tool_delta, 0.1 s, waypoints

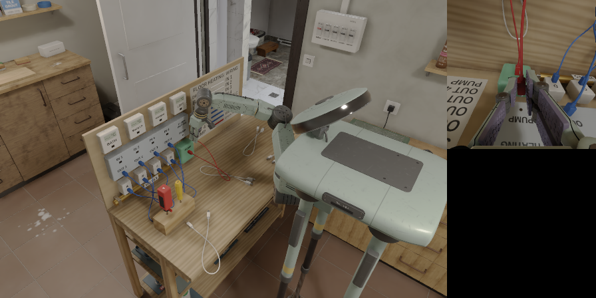R -132 914 1263, -21 97 13, -53 0 -85, 13. Base. Camera 1919, 1 62 79, 100 -1 0

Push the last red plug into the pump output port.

R470506507503499513487 B500500500
